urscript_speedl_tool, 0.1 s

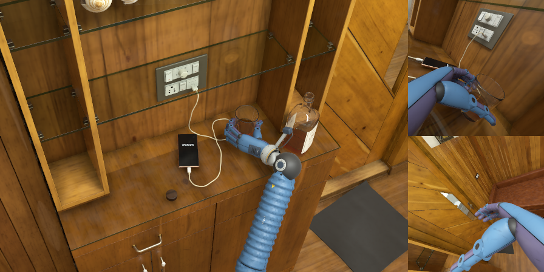R 767 777 763, -59 30 75, 81 27 52, 116, tips 15 -27 139, 23 111 142, 6 111 142, -11 111 137. L 186 1280 1139, -5 26 97, 100 5 4, 78, tips 15 6 144, 23 -87 142, 6 -87 142, -11 -86 138. Camera 1331, 3 76 64, 100 -3 0

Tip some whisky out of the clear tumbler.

speedl(in_tool([0.000, 0.000, 0.000, 0.00, 0.00, 0.00]), a=5) # right
rq_move(0) # right
set_thumb([0.000, 0.000, 0.000]) # right
set_index([0.000, 0.000, 0.000]) # right
set_middle([0.000, 0.000, 0.000]) # right
set_ring([0.000, 0.000, 0.000]) # right
speedl(in_tool([0.000, 0.000, 0.000, 0.00, 0.00, 0.00]), a=5) # left
rq_move(117) # left
set_thumb([0.000, 0.000, 0.000]) # left
set_index([0.000, 0.000, 0.000]) # left
set_middle([0.000, 0.000, 0.000]) # left
set_ring([0.000, 0.000, 0.000]) # left
